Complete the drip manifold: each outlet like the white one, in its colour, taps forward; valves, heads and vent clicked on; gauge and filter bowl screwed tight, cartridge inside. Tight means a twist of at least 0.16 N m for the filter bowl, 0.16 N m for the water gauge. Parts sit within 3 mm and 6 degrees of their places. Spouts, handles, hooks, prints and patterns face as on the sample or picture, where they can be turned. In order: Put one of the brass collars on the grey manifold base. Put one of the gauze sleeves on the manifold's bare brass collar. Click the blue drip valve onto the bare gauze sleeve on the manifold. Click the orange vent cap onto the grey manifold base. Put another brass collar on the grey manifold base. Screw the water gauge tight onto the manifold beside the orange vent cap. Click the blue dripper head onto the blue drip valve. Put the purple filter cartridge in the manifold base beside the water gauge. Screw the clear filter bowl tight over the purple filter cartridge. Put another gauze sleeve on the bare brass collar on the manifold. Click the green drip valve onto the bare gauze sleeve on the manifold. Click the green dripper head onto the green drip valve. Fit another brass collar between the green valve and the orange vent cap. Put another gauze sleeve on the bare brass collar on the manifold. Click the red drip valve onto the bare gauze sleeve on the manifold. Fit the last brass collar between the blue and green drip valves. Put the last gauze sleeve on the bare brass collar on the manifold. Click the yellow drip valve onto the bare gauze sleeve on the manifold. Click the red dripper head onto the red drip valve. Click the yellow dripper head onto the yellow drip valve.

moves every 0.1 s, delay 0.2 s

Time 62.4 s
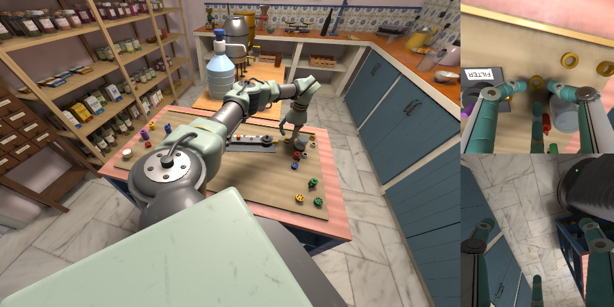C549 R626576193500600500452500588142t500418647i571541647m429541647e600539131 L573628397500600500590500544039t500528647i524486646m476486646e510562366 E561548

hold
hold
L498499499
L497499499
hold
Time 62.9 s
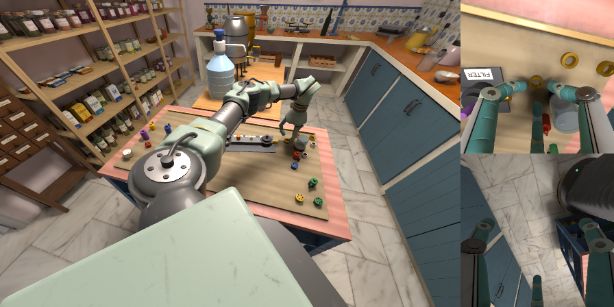C549 R626576193500600500452500588142t500418647i571541647m429541647e600539131 L573628397500600500590500544039t500528647i524486646m476486646e510562366 E561548

hold
hold
L498505500
L497512501
L497518501
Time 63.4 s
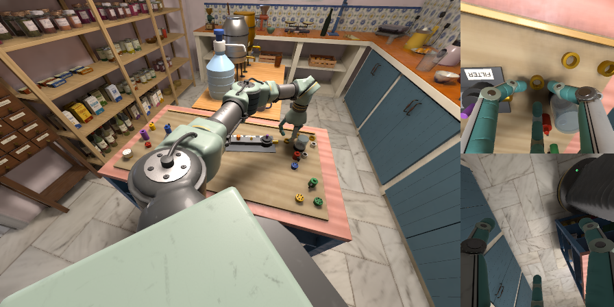C549 R626576193500600500452500588142t500418647i571541647m429541647e600539131 L573629397500600500590500544039t500528647i524486646m476486646e509562366 E561548

L497519500t500496500i497502500m503502500
L498515499t500495500i496502500m504502500
L499510499t500495500i496502500
L499504499t500495500i496503500m504502500
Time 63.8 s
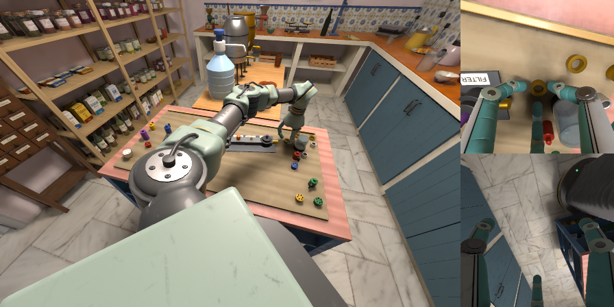C549 R626576193500600500452500588142t500418647i571541647m429541647e600539131 L572635398500600500590500544037t500526647i523486646m477487646e510566366 E561548

L499501499t500495500i496503500m504502500
Lt500495500m504502500
Lt500500499i496502500m500500501
Lt500498499i498501499m502501499
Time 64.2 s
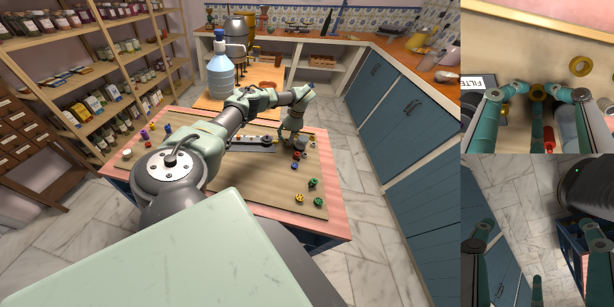C549 R626576193500600500452500588142t500418647i571541647m429541647e600539132 L572637398500600500590500544027t500521647i519489647m481489647e510567366 E561548

Lt500495498i494504497m506504497
L499499499t500491497i490505495m511506495
L499495499t500490496i490506495
L499486499
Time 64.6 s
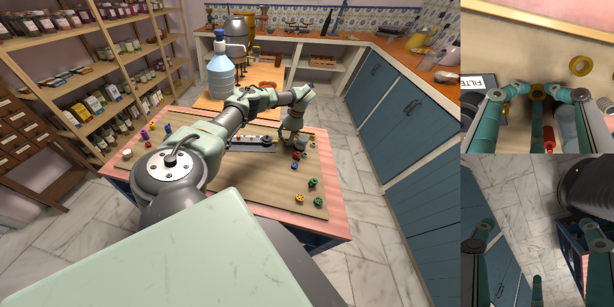C549 R626576194500600500452500588142t500418647i571541647m429541647e600539132 L572637398500600500590500544025t500520646i518490646m482489646e510567366 E561548

L499474499m510506495
L499458499m510507495
L498446499
L496437499
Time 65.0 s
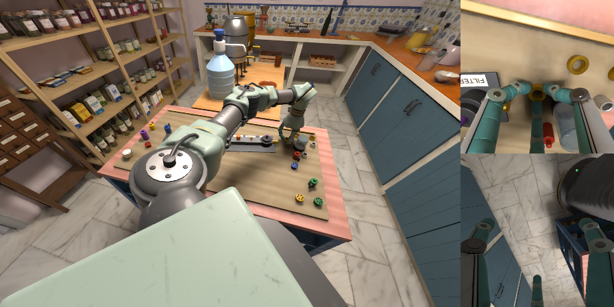C549 R626576193500600500452500588142t500418647i571541647m429541647e600539131 L572632398500600500590500544024t500519646i517490646m482489646e509562366 E561548

L491435499
L475443499
L457456500
L441473500
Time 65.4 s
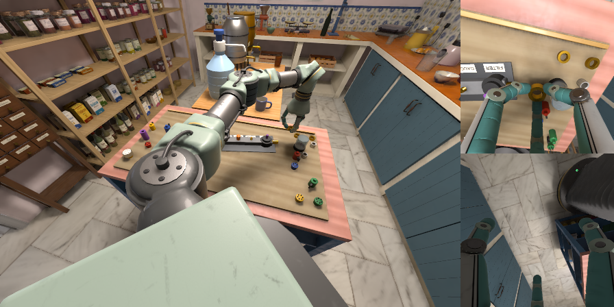C549 R626576193500600500452500588142t500418647i571541647m429541647e600539131 L571610398500600500590499544024t500519646i517490646m482489646e504550369 E561548

L434485501
L431493501
L431497500
L431498500
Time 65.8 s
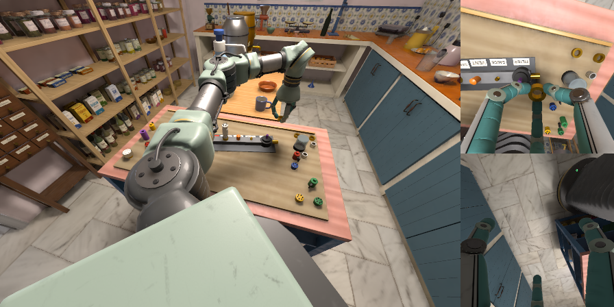C549 R626576193500600500452500588142t500418647i571541647m429541647e600539131 L551601398501600500590499544024t500519646i517490646m482489646e482547373 E561548

L432498499
L432498500
L432498499
L431498500
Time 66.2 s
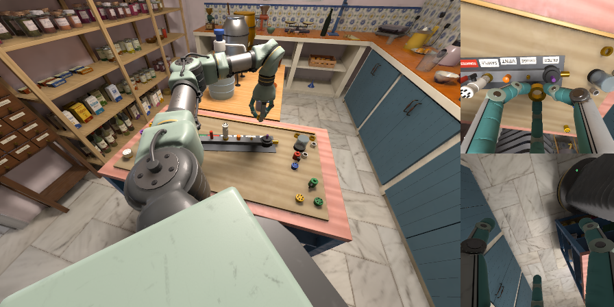C549 R626576193500600500452500588142t500418647i571541647m429541647e600539131 L527601399501600500590499544024t500519646i517490646m482489646e459549371 E561548

L431498500
L431498500
L432498499
L432498499
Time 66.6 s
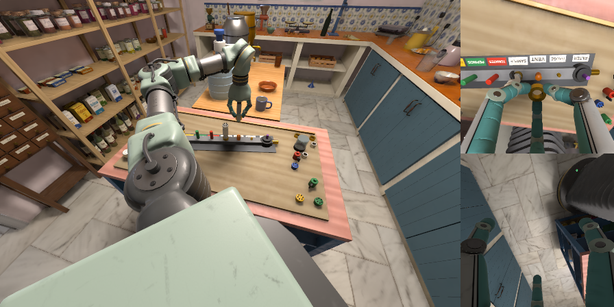C549 R626576194500600500452500588142t500418647i571541647m429541647e600539132 L503601399501600500590499544024t500519646i517490646m482489646e438552365 E561548

L432499499
L432501500e460507472
L434504500e464508472
L445511500
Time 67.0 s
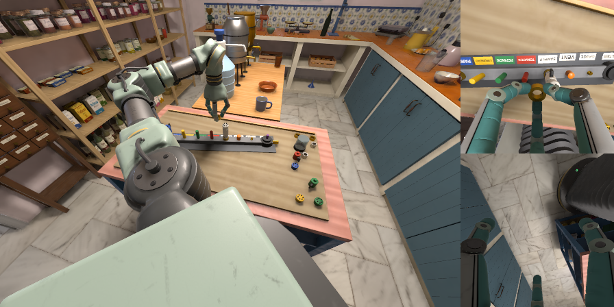C549 R626576194500600500452500588142t500418647i571541647m429541647e601539132 L479601399501600500590499544024t500519646i517490646m482489646e422554355 E561548

L459517499
L476521495
L489521492
L497514492
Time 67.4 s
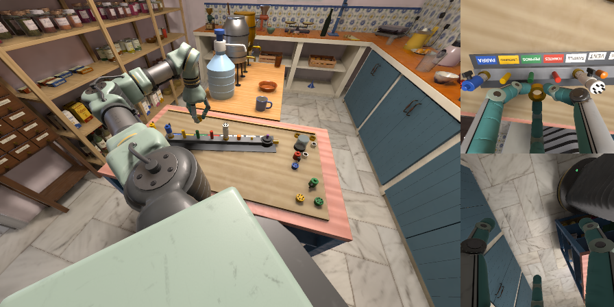C549 R627576194500600500452500588142t500418647i571541647m429541647e601539132 L461605400501600500590500544024t500519646i517490646m482489646e413557348 E561548

L500506495
hold
hold
hold
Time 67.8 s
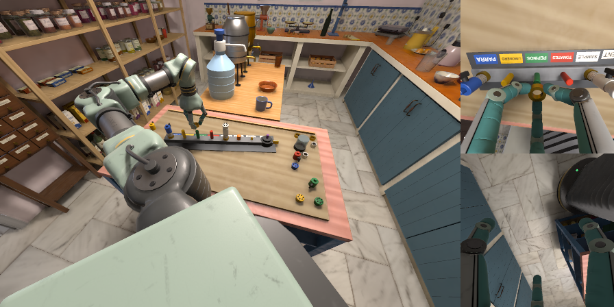C549 R626576194500600500452500588142t500418647i571541647m429541647e601539132 L459610398500600500590500544024t500519646i517490646m482489646e412558346 E561548

hold
hold
L500498499i491507495m510508495
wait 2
L499504499
L498510499
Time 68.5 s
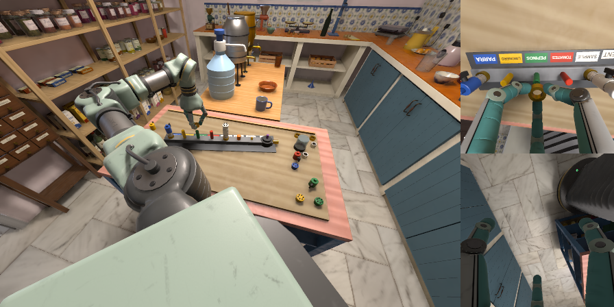C549 R626576194500600500452500588142t500418647i571541647m429541647e601539132 L459610398500600500590500544023t500519646i517490646m482490646e412558346 E561548

L498515499
L499515499e500508499
L499513499
L499511499
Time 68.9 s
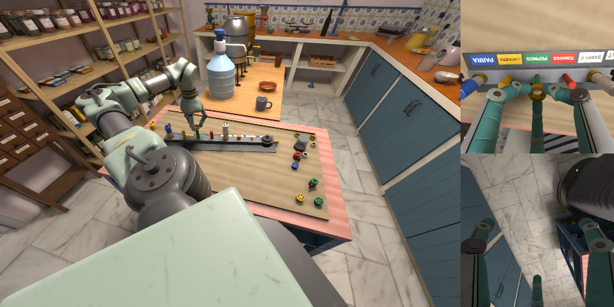C549 R626576194500600500452500588142t500418647i571541647m429541647e601539132 L459615398500600500590500544023t500520646i517490646m482490646e412559346 E561548

L499514499
L500518499
L500522499
L499522499
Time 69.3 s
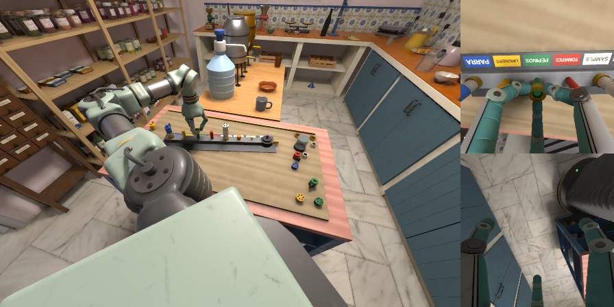C549 R626576194500600500452500588142t500418647i571541647m429541647e601539132 L459621398500600500590500544023t500520646i517490646m482490646e412561346 E561548

L499518499e501508500
L499511499t500494497i494505497m507505496
L500505499t500498499i498502499m503502499
Lt500501500i501500500m499500500
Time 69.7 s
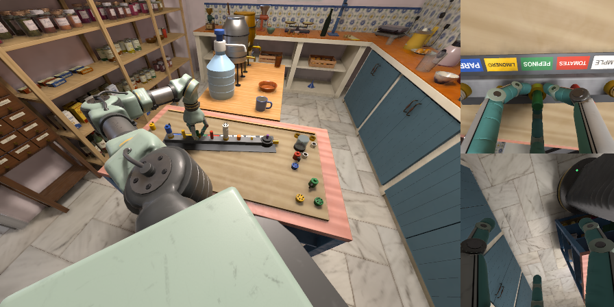C549 R626576194500600500452500588142t500418647i571541647m429541647e601539132 L459627398500600500590500544024t500520646i517490646m482490646e412563346 E561548

Lt500502500i502499500m498499500
Lt500503500i503498500m497498500
Lt500503500m497498500
Lt500503500m498499500
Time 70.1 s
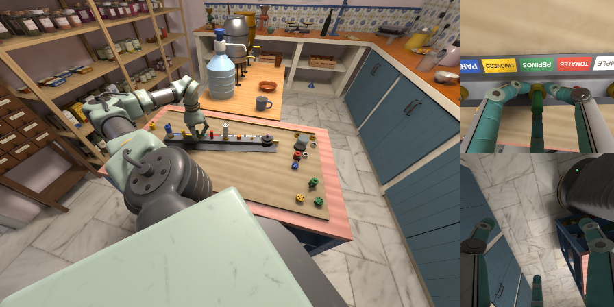C549 R627576194500600500452500588142t500418647i571541647m429541647e601539132 L459628398500600500590500544028t500522647i519489646m480489646e412564346 E561548

Li502499500m499499500
hold
Lt500501500m499499500
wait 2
L499489498t500503500i503498500m497498500
L499478498
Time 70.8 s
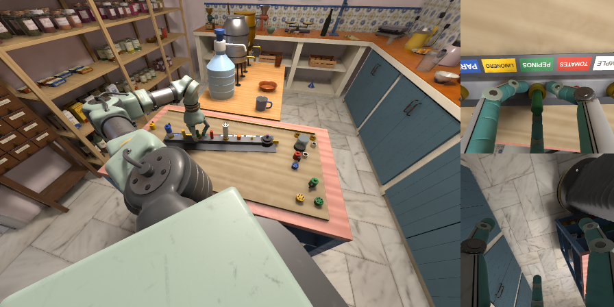C549 R626576194500600500452500588142t500418647i571541647m429541647e601539132 L459628398500600500590500544035t500526647i522488646m478487646e412564346 E561548

L499463499
L496453498500499500500t500504500i504497500m496498500e499486501
L484451495500494500500t500505500i504497500m496498500e493488494
L469456490500487500500t500504500e484491483
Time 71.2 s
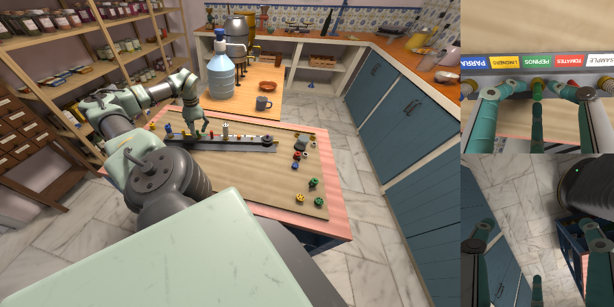C549 R626576194500600500452500588142t500418647i571541647m429541647e601539132 L459617398500600500590500544042t500529647i525486646m475485646e411560345 E561548

L454468486500480500500e478494475
L445480483500475500500e475497469
L441491482500473500500e475502466
L440496482500472500500e477501466
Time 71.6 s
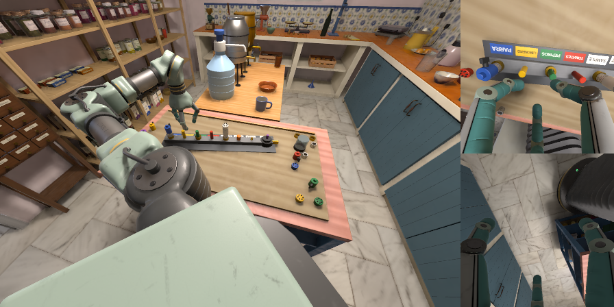C549 R626576194500600500452500588142t500418647i571541647m429541647e601539132 L445606394501600500579499561050t500533647i528483646m471484646e404558337 E561548

L441498482500472500500e479504465
L440499482499472501500e482502468
L440499482500472501500e484504468
L440500482500473500500
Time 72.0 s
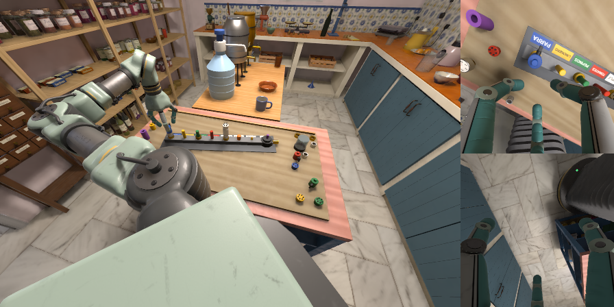C549 R627576194500600500452500588142t500418647i571541647m429541647e601539132 L424605388501600500553499585050t500533647i528483646m471484646e396559325 E561548

L440499482500472500500
L439500482500472500500
L440502482500472501500
L441506482500473501500
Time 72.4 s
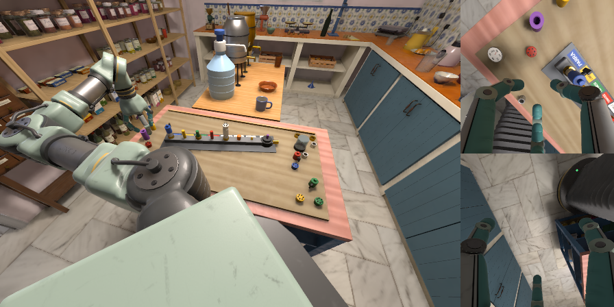C549 R627576194500600500452500588142t500418647i571541647m429541647e601539132 L403605382501600500521500598050t500533647i528483646m471484646e391560314 E561548

L444514483500475500500
L449523484500477500500
L464530489500483500500
L479533493500490501500
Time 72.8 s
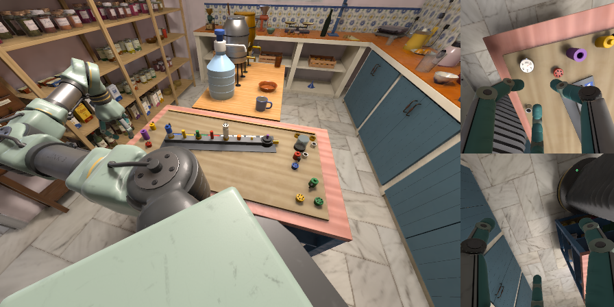C549 R627576194500600500452500588142t500418647i571541647m429541647e601539132 L383610377501600500490500599050t500533647i528483646m471484646e389561308 E561548

L495531496e501515495
L504526497e500511495
L506515497e500507496
hold
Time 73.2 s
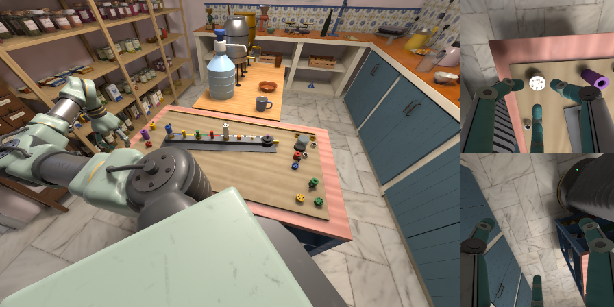C549 R627576194500600500452500588142t500418647i571541647m429541647e601539132 L378621375500600500481500598050t500533647i528483646m471484646e390567306 E561548

L501500499
hold
hold
hold
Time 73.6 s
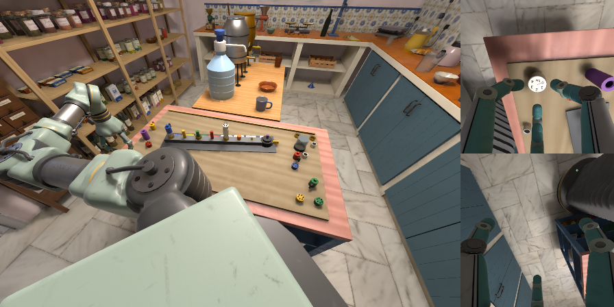C549 R627576194500600500452500588142t500418647i571541647m429541647e601539132 L379623374500600500481500598050t500533647i528483646m471484646e390568305 E561548

hold
L499506499
L499514498
L499522498e501508499
L500523499t500496500i497502500m503502500e501507499
L500519499t500495500m504502500
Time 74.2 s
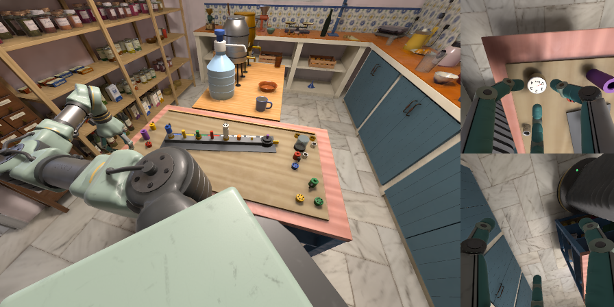C549 R627576194500600500452500588142t500418647i571541647m429541647e601539132 L379626374500600500481500598050t500533647i528483646m471484646e390570305 E561548

L500514499t500495500
Lt500495500i497502500m504502500
Lt500495500i497502500m504502500
Lt500495500m504502500
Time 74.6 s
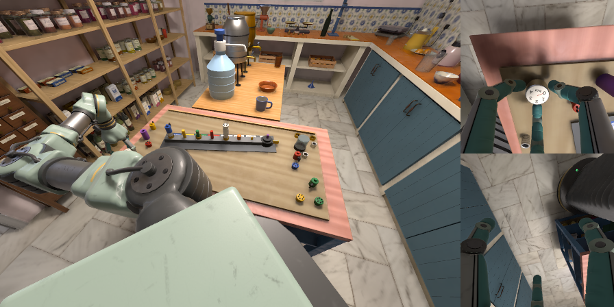C549 R627576194500600500452500588142t500418647i571541647m429541647e601539132 L379633374500600500481500598042t500528647i526485646m475485646e390572305 E561548

Lt500499500i497502500m504502500
Lt500497499i497502499m504503499
L499498500t500492496i490506496m510506495
L499489500t500486494i484509493m515509492
L500478500i484509493m515509492
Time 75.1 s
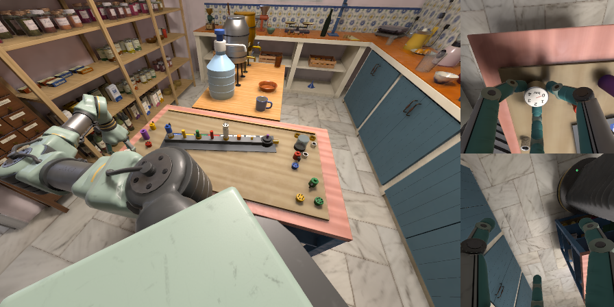C549 R627576194500600500452500588142t500418647i571541647m429541647e601539132 L379633374500600500481500598036t500525647i524486646m478487647e390572305 E561548

L500461499
L500449499e495468500
L501439499e496464500
L505437500500501500500
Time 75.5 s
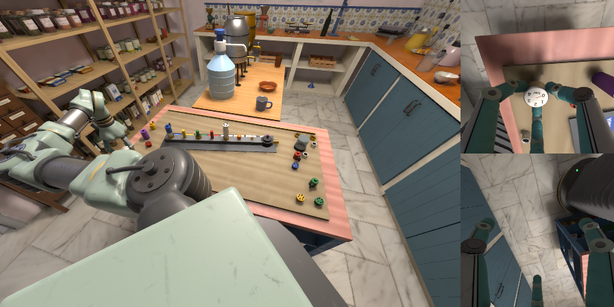C549 R627576194500600500452500588142t500418647i571541647m429541647e601539132 L379624374500600500481500598034t500524646i523487646m479487646e389564305 E561548

L519444502500504500500
L536455505500508499500
L551470507500512499500
L560482508500514500500e504492514
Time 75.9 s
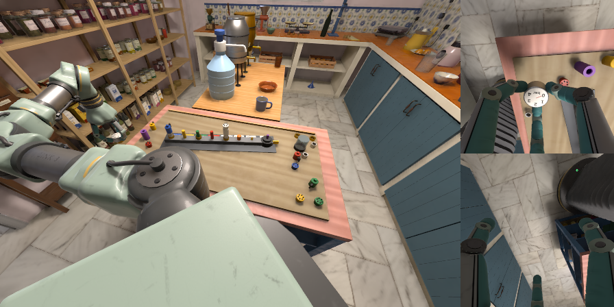C549 R627576194500600500452500588142t500418647i571541647m429541647e601539132 L383604375500600500484499599034t500524646i523487646m479487646e389552306 E561548

L563492509500515500500e506500520
L564496509500515500500e507505523
L564497509500515499500e509505526
L564497509500515499500e511505530
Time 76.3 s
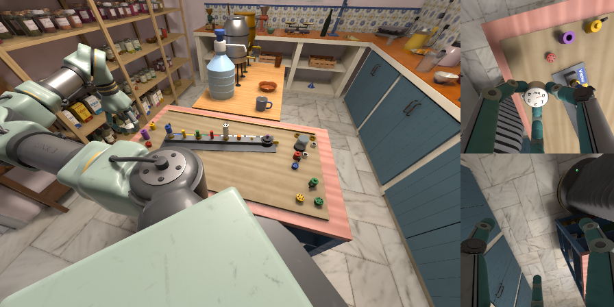C549 R627576194500600500452500588142t500418647i571541647m429541647e601539132 L404598378499600501501499600034t500524646i523487646m479487646e390550311 E561548

L564499509500515499500
L564499509500515500500
L564498508500515500500
L564498508500515500500e523502541
